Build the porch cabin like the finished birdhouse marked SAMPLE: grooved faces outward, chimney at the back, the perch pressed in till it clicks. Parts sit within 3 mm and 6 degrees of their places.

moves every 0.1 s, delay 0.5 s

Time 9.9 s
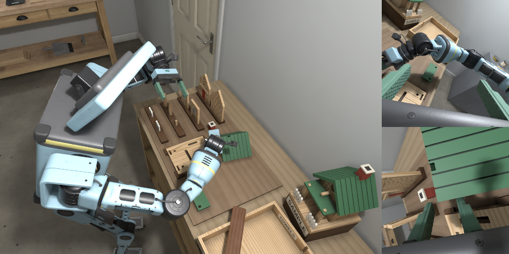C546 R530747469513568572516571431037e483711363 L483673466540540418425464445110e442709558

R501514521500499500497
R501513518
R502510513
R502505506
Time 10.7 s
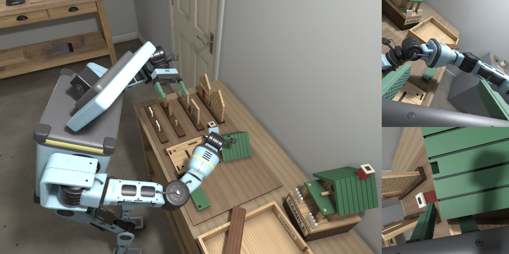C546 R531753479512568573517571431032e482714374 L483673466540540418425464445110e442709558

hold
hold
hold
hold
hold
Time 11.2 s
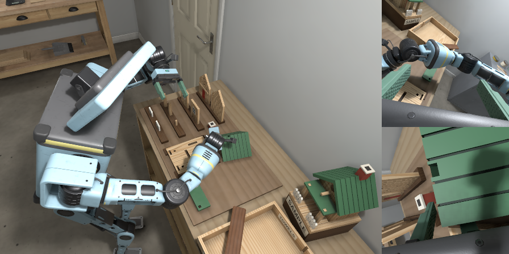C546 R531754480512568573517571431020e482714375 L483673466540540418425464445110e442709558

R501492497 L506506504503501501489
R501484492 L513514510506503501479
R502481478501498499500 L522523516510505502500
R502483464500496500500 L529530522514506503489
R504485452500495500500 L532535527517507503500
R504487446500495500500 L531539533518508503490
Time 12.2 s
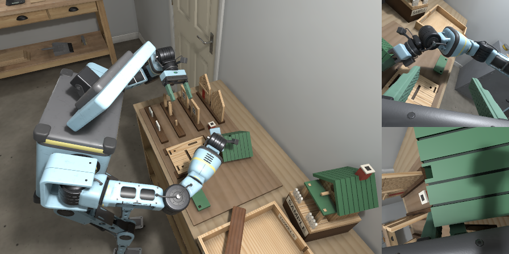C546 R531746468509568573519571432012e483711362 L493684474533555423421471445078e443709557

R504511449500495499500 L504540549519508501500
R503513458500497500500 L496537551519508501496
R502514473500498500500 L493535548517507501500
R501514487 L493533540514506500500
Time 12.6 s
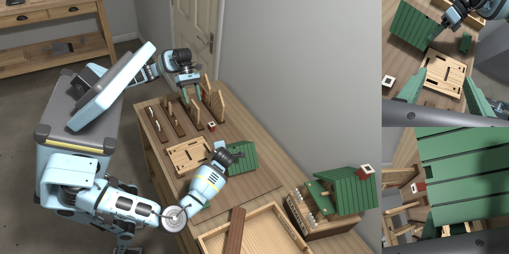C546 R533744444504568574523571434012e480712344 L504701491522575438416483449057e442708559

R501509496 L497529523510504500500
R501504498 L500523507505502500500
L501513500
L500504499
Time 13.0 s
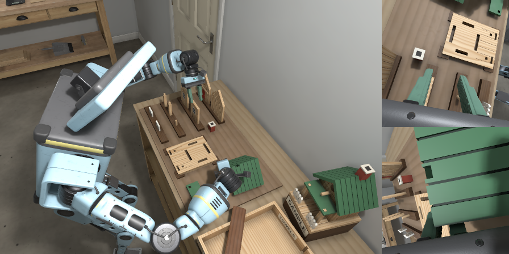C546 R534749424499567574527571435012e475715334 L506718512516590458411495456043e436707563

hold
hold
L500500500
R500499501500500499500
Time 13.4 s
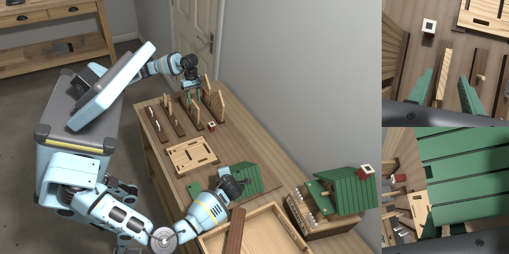C546 R534752422499567574528571435012e474716334 L505729520514594468408500460043e432708564

hold
R500501500
R500503500
R500504500
R500504500
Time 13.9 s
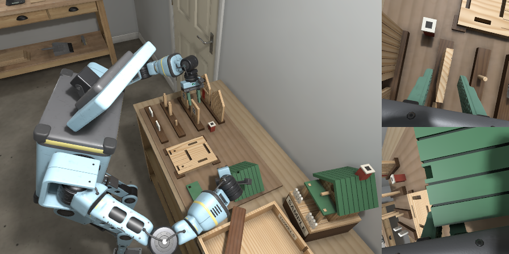C546 R534752422499568574528571435012e474716334 L505729520514594468408500460043e432708564

R500504499
R499504500
R500503500
R500500500500500499500
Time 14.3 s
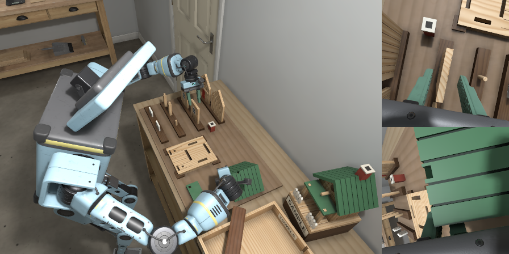C546 R534753422499568574528571435012e474716334 L505729520514594468408500460043e432708564

R500500500500500500500
hold
hold
hold
hold
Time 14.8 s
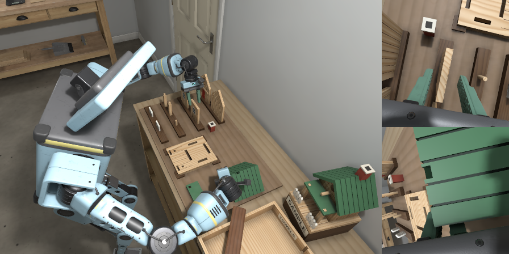C546 R534754422500568574529571435012e474717334 L505729520514594468408500460043e432708564

R500500500500500500516
R499500500
hold
hold
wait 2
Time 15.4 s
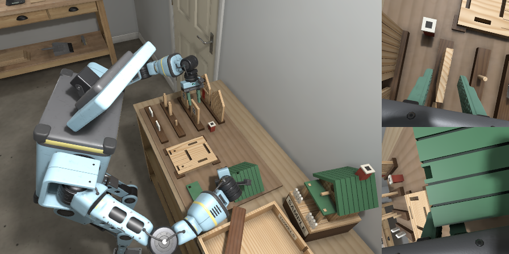C546 R534754422499568574528571435012e474717334 L505729520514594468408500460043e432708564

L501506498
L503513496501499500492
L504519494
L504521493501499499484
L503519494
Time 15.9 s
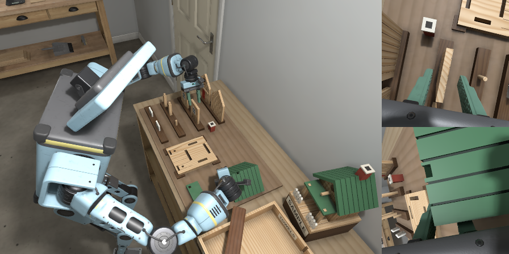C546 R534754422499568574529571435028e474717334 L505729520514594468408500460043e432708564

L502514495500500500500
hold
L500502499
hold
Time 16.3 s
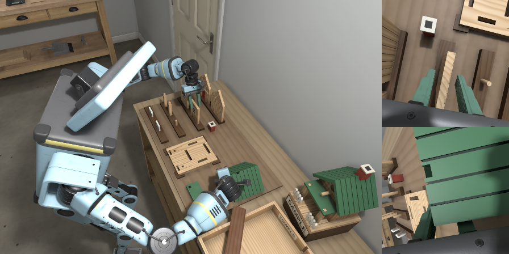C546 R534755422499568574528571435028e474717334 L507736518515594470409501459026e432711563

L500500500500500500474
hold
hold
hold
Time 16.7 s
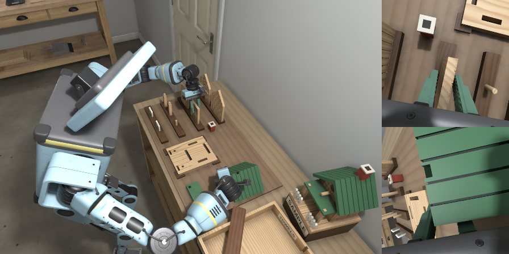C546 R534754422499568574529571435028e474717334 L507740516515594470409501459026e432713563

hold
hold
hold
hold
R499494493 L500492500
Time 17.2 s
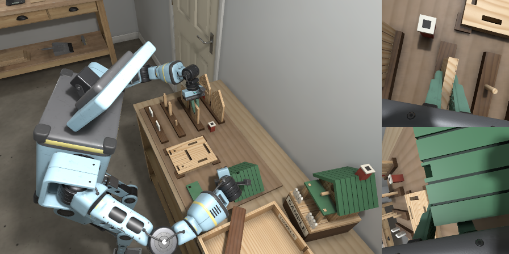C546 R534754422499568574529571435028e474717334 L507740516515594470409501459011e432713563

R497486484500499500500 L501482499500499500500
R494477473499498499500 L502475491500494500500
R489470466497496497514 L504475480500487500500
R482464463492491491500 L506483465500479500500
R475463463488485485520 L508493453500471499500
R471462464485482482500 L508499448500468499500
R470462464485481481516 L508500449500467500500
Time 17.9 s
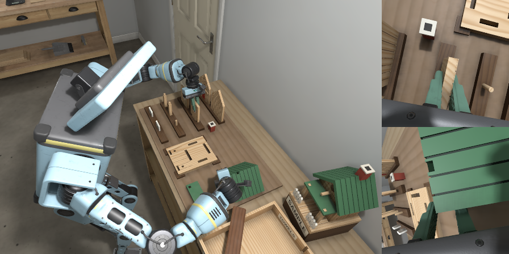C546 R533749416499568573530570435028e472714328 L507734515516594470411501455011e435711562

R470461464484480481500 L508500449500466500500e537500468
R471461465484480481510 L508499449500467499500e538491467
R473462467485481482500 L508499449500467499500e539482464
R476466470486483484500 L507500449500467499500e538476460
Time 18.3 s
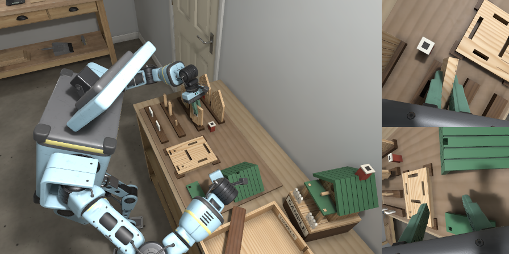C546 R524735402500577564550555433056e468706318 L510730500525594477430501429011e441712557

R482474476489487488500 L506500450500466499500e537471456
R488482484493491491500 L506500451500467500500e534470452
R493492492496495496500 L505501455500470500500e528472452
R498496497 L504502461499474499500e520475457
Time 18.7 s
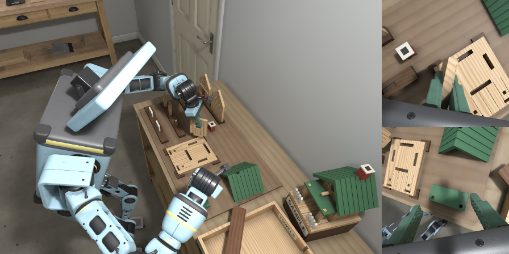C546 R510717385510590543581518444080e459692305 L513730475534594493477501403011e461711540

L503509475499483499500e511483473
L502513488499492500500e504491488
L500510497500497500500e501496497
hold
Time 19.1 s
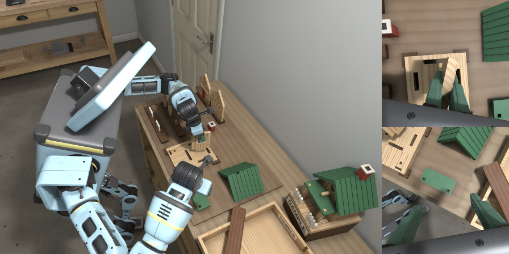C546 R504709378517593534590500455080e455687301 L515730454534594510524501403011e475698519

hold
hold
hold
L501501502499499501500
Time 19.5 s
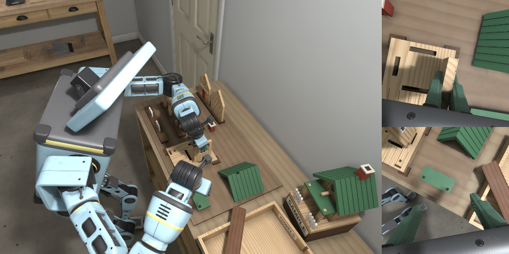C546 R504708378517593533590500456080e455687301 L516734447532594515540501408011e477693511

L501503503498498502500
L501504503498499501500
L500504501
L500504500
L500504500
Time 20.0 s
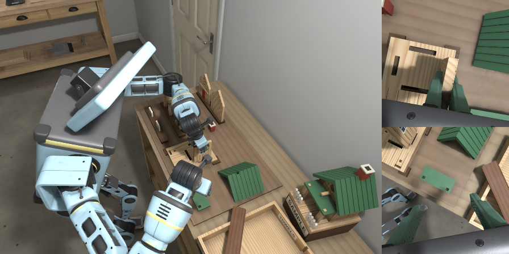C546 R504708378516593533590500456080e455687301 L516734447532594515540501408011e477693511

L500506500
L500508500
L500510500
L500500500
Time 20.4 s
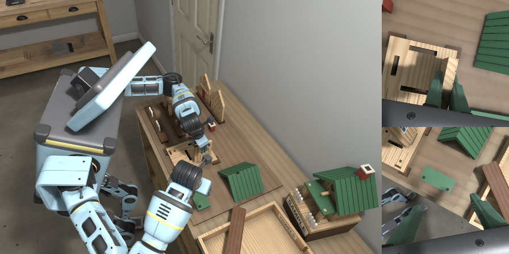C546 R504708378516593533590500456080e455687301 L516736448531594513541499409011e477694513

hold
hold
L500500500
hold
hold
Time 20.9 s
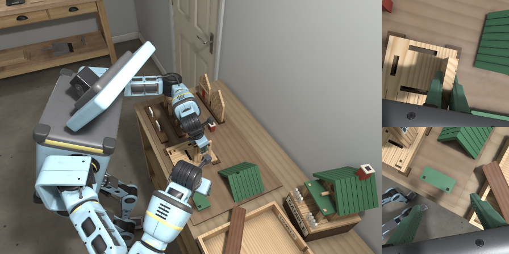C546 R504708378517593533590500456080e455687301 L516736448531594513541499409011e477695513

hold
hold
L499501500500499501500
L499503500
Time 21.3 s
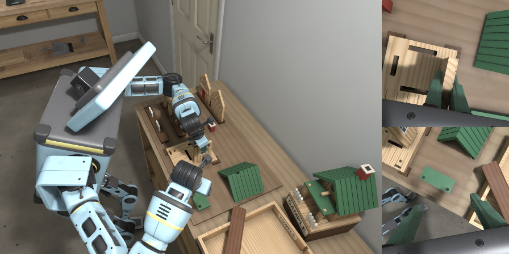C546 R504708378516593533590500456080e455687301 L517736448531594513541499409011e477695513

L500505500
L500507500
L500510500
L501500500
L500500500
hold
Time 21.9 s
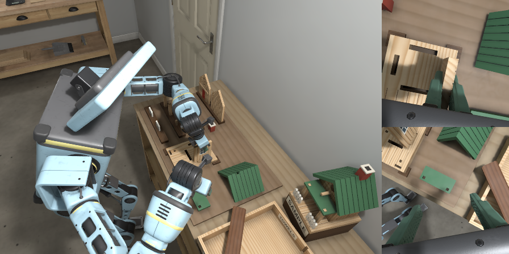C546 R504708378517593533590500456080e455687301 L516736448530594513542499409011e477695512

hold
hold
hold
hold
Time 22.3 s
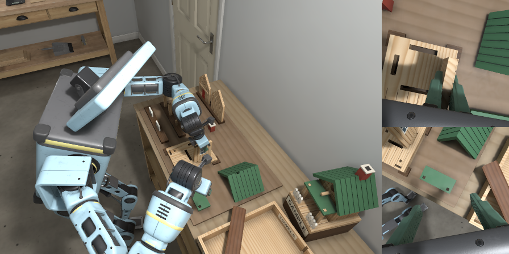C546 R505709378516593533590500456080e455687301 L517736448530595513542500409011e477695512

L500499500
L500498500
L500497500
L500498500499501499500
L500501500
L500504500
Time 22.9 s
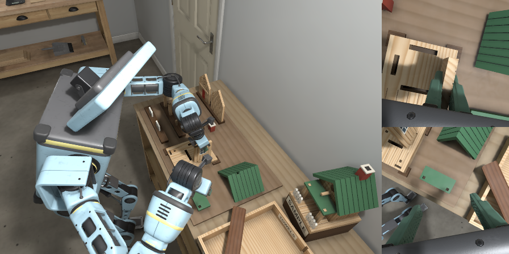C546 R504708378516593533590500456080e455687301 L516736448530595513542500409011e477695512

L500505500
L500505500
L500507500
L500509500
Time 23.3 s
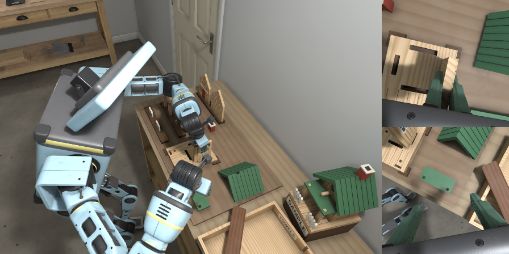C546 R504708378516593533590500456080e455687301 L516735448531594512541499409011e477695513

L501500500
L500500500
hold
hold
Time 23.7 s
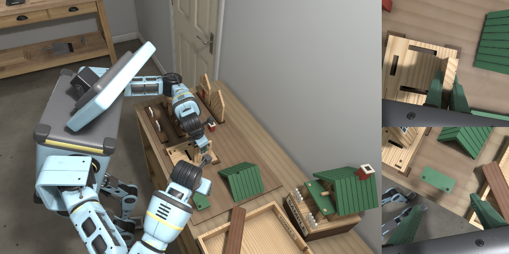C546 R504708378517593533590500456080e455687301 L516736448531594512541498409011e477695513

hold
hold
hold
L500499500
